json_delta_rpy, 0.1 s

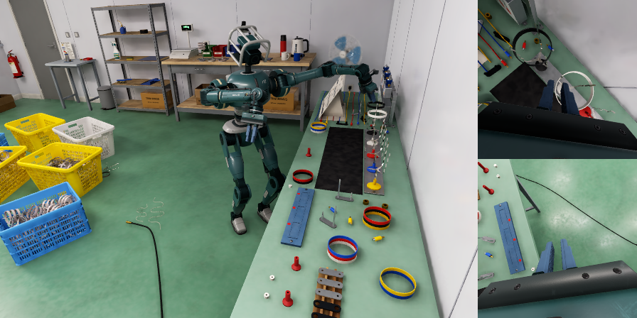R 630 -286 274, 30 -40 -87, -77 -64 2, 15. L 499 582 278, 4 50 -87, 99 -14 -4, 15. Base. Camera 1835 -843 887, -82 33 -47, 41 91 -6

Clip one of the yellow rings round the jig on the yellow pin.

{"base": {"forward": 1.8, "left": -1.8, "turn_left": 0.1}}
